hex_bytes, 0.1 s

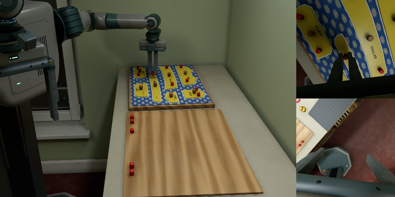R -270 346 626, 0 100 0, -79 0 -61, 128. L 15 613 1647, 0 100 0, 98 0 -21, 14. Base. Camera 677, -1 42 91, 100 2 0

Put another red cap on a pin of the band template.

8008008008008008000008057F6839800800800FFF800800800
